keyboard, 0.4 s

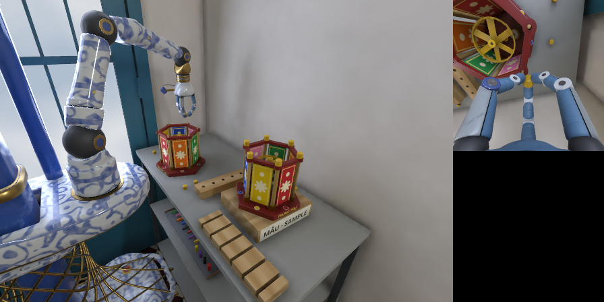R -188 317 999, 0 100 1, 14 -1 99, 12, tips 0 -14 146, 12 6 146, -13 7 146. Base. Camera 542, 1 46 89, 100 -2 0

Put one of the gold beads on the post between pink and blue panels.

> d4 f7 s8 e2 x12 index 0 0 1
